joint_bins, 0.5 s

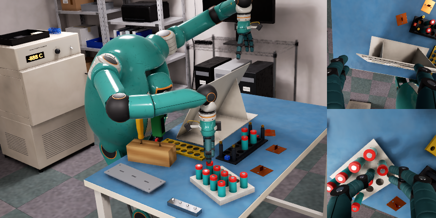R joints 71 63 -58 101 -98 90 118, 474 -248 94, -1 0 -100, -40 92 0, 28, tips 0 -23 145, 12 22 146, -12 22 147. L joints 94 88 -55 107 -69 106 -44, 400 330 333, 0 0 -100, 0 -100 0, 126, tips 0 75 145, 12 -74 147, -12 -74 147. Torso joints 473. Base. Camera 1053 -1454 793, -50 79 -35, 86 50 -8

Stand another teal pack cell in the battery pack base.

123 125 125 127 122 122 128 57 128 128 128 128 128 128 128 128 128 128 128 128 128 128 128 128 255 128 128 128 128 128 128 128 128 128 128 128 128 128
